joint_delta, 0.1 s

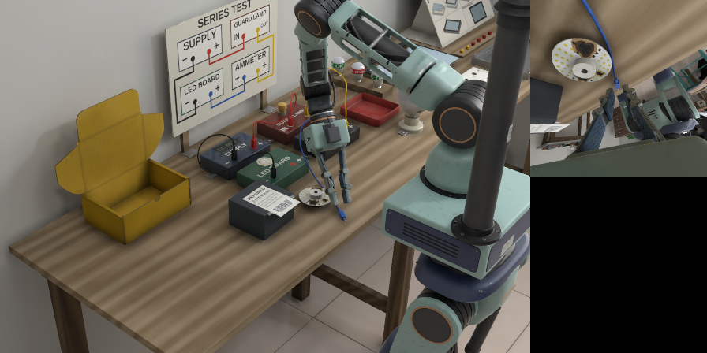R joints -6 64 -31 98 37 70 -18, 350 -63 48, -54 31 -78, -49 -87 -1, 21. Torso joints 437. Base. Camera -503 1221 1090, 55 -64 -54, -76 -65 0

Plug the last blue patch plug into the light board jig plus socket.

R503519513503508476492500 B500500500
